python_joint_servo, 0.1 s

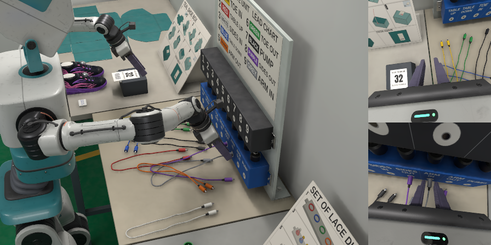R joints 102 22 -120 82 -107 53 -108, 651 -133 920, 51 -1 -86, -2 -100 0, 26. L joints 57 83 -47 126 73 -78 42, 464 361 1021, 50 -1 -86, -2 -100 0, 27. Torso joints 381. Base. Camera 144 -1413 2047, 22 78 -58, 96 -28 -2
right.servo_j([1.777, 0.389, -2.096, 1.437, -1.862, 0.919, -1.890])
right.gripper.move(0.026)
left.servo_j([0.995, 1.443, -0.817, 2.201, 1.280, -1.357, 0.725])
left.gripper.move(0.027)
torso.move(0.381)
base.move(0.000, 0.000, 0.000)

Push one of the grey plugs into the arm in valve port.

right.servo_j([1.779, 0.389, -2.096, 1.438, -1.861, 0.921, -1.890])
left.servo_j([0.995, 1.444, -0.817, 2.201, 1.280, -1.356, 0.725])
